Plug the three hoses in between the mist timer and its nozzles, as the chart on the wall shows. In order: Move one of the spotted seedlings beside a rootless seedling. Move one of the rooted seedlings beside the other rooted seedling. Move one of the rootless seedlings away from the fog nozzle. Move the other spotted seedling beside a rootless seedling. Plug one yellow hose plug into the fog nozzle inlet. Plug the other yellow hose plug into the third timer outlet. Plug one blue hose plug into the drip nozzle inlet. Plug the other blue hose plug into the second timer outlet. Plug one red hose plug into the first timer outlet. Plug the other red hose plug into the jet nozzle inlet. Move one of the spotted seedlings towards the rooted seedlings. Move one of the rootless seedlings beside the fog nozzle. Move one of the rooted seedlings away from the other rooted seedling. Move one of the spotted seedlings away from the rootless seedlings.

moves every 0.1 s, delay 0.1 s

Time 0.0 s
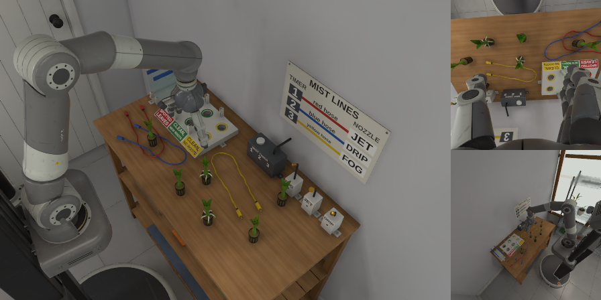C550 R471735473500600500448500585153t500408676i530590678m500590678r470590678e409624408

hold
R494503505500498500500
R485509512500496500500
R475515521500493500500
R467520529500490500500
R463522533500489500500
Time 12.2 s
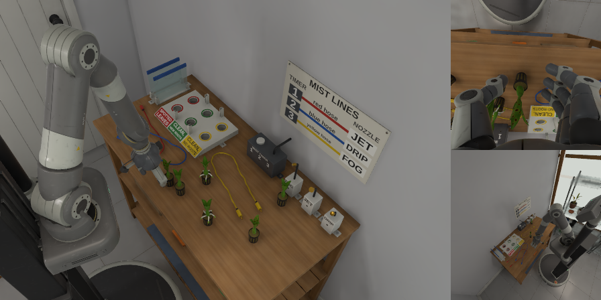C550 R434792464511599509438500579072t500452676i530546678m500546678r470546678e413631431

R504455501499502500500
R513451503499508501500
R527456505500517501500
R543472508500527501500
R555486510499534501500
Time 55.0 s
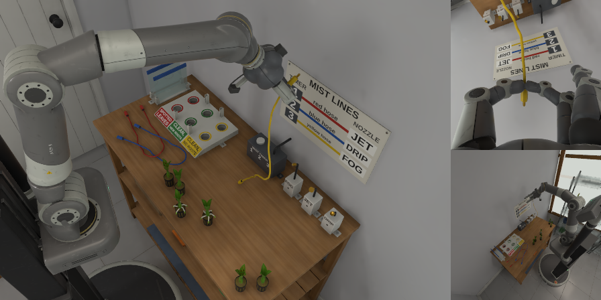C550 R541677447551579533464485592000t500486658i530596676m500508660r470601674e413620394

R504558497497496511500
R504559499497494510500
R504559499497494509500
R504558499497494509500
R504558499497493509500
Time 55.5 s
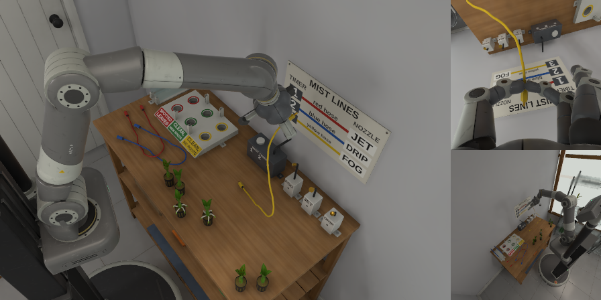C550 R543707446533589532459483590000t500486658i530596676m500508660r470601674e427625397

R504558500497493508500
R504558501497493507500
R504558501497493507500
R504558501497493507500e535526509
R504558501497493506500e534528510
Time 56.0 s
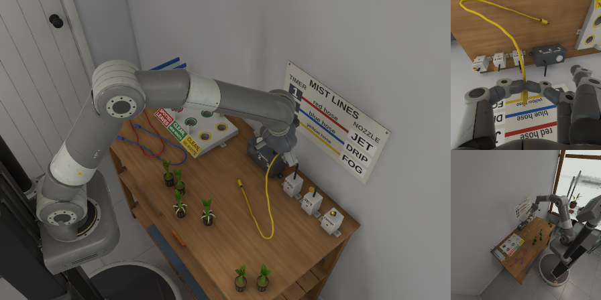C550 R545743446513595529449481584000t500486658i530596676m500508660r470601674e451639402

R503558502497493505500e533530509
R503558501497493505500e532533508
R504558501497494505500e531536508
R504558502497494504500e529537508
R503558502498494503500e526538508
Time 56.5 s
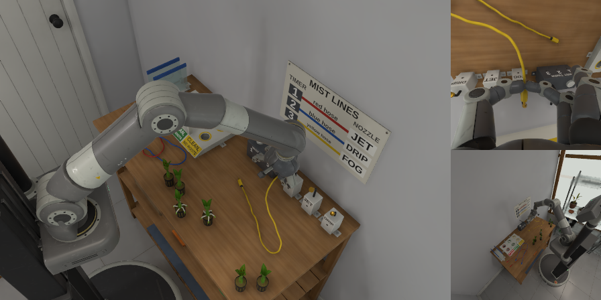C550 R547776447499597524441480578000t500486658i530596676m500508660r470601674e469658407

R503556502498495503500
R503550501498497502500
R502543502499498501500
R501533501
R501524500
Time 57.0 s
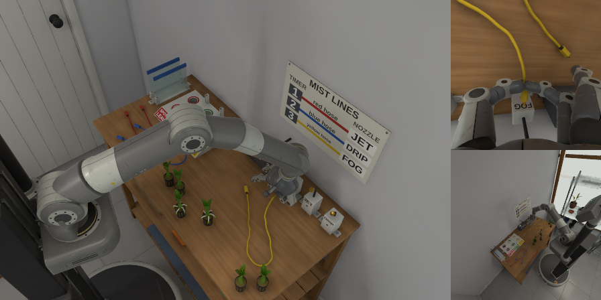C550 R548804448491598520436479574000t500486658i530596676m500508660r470601674e479677411

R500512500
R500504500
hold
R500499500500500500500
hold
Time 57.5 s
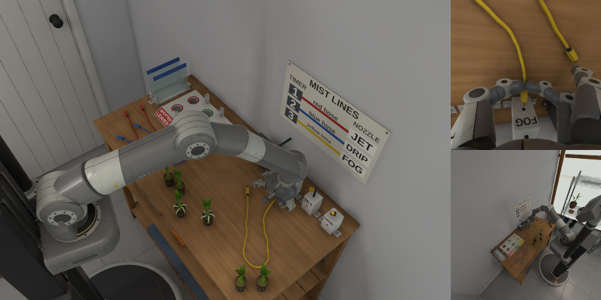C550 R548809448492598520436479574000t500486658i530596676m500508660r470601674e480679411

hold
R502499502t500510494m500484490
R504499503t500513492m500479486
R505500504t500514492i500499500m500478485
R505500504
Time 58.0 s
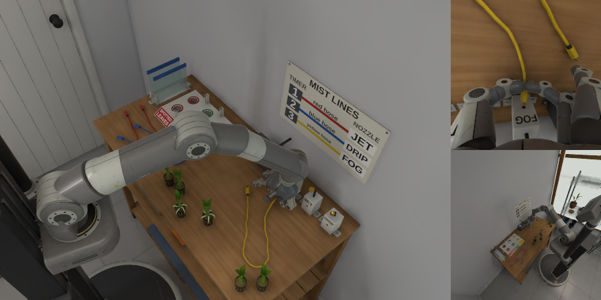C550 R550808449492598520436479574000t500486658i530595676m500508660r470601674e480681411

R505500504t500514491
R504500503
R503499502500499500500
R503497502501499499500
hold
